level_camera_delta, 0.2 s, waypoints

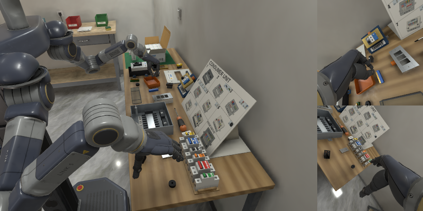R -25 430 360, 0 100 0, 81 0 58, 96, tips 15 -12 123, 21 106 124, 4 106 125, -13 107 122, -28 104 102. L -47 526 1117, 0 100 0, -96 0 -27, 0, tips 15 -40 124, 16 -55 126, 6 -43 74, -10 -41 66, -21 -39 59. Base. Camera 656, -2 56 83, 100 4 0

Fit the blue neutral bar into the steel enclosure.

R500500500499500499500 L497518505500499500546t500537500i499464500m500500500r500500500l500500500 B500500500
